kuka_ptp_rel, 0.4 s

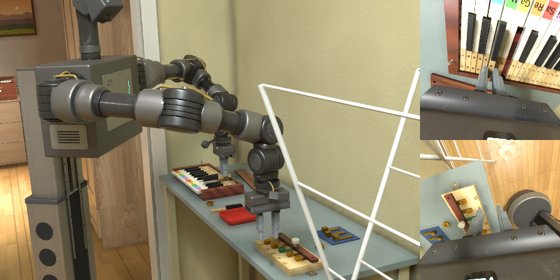R joints 89 17 -111 67 -70 7 19, 616 -204 107, 0 0 -100, -84 -54 0, 30. L joints 92 76 -124 117 -60 -14 -18, 343 487 67, 0 0 -100, -57 82 0, 11. Torso joints 759. Base. Camera 817 -1540 677, -25 94 -22, 97 24 -5

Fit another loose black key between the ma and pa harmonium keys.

R: PTP_REL {A1 -0.01, A2 -0.04, A3 -0.02, A4 -0.09, A5 0.00, A6 0.04, A7 -0.04}
L: PTP_REL {A1 -0.34, A2 -0.19, A3 -0.06, A4 -0.32, A5 0.29, A6 0.06, A7 -0.05}
L: GRIP(0.0)
